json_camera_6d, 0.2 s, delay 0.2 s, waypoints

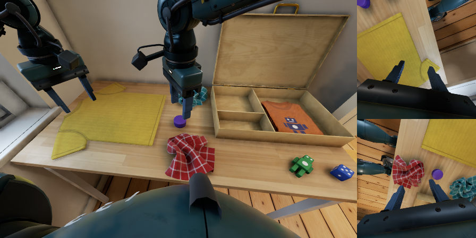R 5 -36 370, 0 70 71, -43 -64 63, 64. L -283 -49 379, 1 70 72, -66 54 -52, 61. Base. Head 8 46. Camera 1174, 0 -70 -72
{"right": {"position": [0.005, -0.036, 0.370], "rotation": [-0.903, 0.309, -0.299, -0.430, -0.642, 0.635], "gripper": 0.064}, "left": {"position": [-0.283, -0.049, 0.379], "rotation": [0.750, 0.469, -0.466, -0.661, 0.542, -0.519], "gripper": 0.061}, "base": [0.000, 0.000, 0.000], "head": [0.140, 0.802]}

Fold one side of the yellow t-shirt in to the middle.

{"right": {"position": [-0.049, -0.008, 0.411], "rotation": [-0.965, 0.192, -0.178, -0.261, -0.690, 0.675], "gripper": 0.053}, "left": {"position": [-0.349, 0.003, 0.403], "rotation": [0.864, 0.354, -0.359, -0.504, 0.626, -0.596], "gripper": 0.052}, "base": [0.000, 0.000, 0.000], "head": [0.142, 0.802]}
